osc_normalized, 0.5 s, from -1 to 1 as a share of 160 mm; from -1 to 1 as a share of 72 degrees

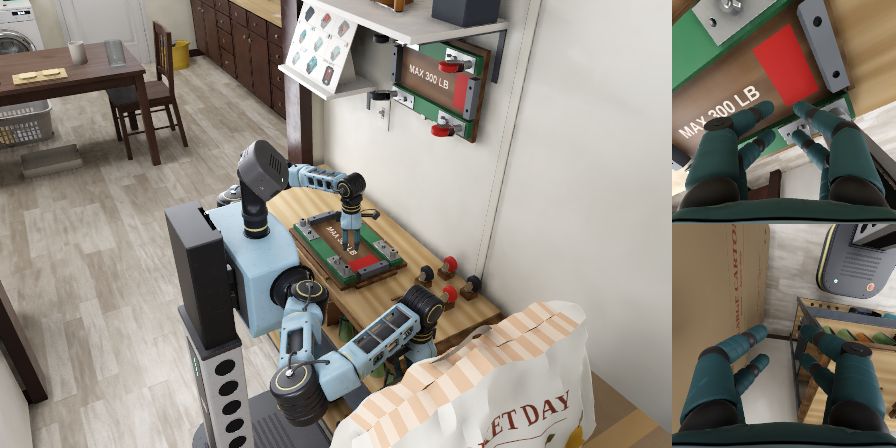R 231 -451 162, 1 0 -100, -16 99 0, 33, tips 19 -25 131, 19 25 131, -19 25 131, -19 -25 131. L 413 114 108, 2 0 -100, -51 -86 -1, 19, tips 18 17 131, 19 -18 131, -19 -18 131, -19 17 131. Base. Camera -330 -1045 1129, 42 71 -57, 86 -51 1

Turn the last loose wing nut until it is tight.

[0.000, 0.000, 0.000, 0.000, 0.000, 0.000, 0.40, 0.000, 0.000, 0.000, 0.000, 0.000, 0.000, 0.000, 0.000, 0.000, 0.000, 0.000, 0.000, -0.255, 0.025, -0.016, -0.006, 0.000, -0.059, 0.66, 0.000, 0.000, 0.000, 0.000, 0.000, 0.000, 0.000, 0.000, 0.000, 0.000, 0.000, 0.000, 0.000, 0.000, 0.000]
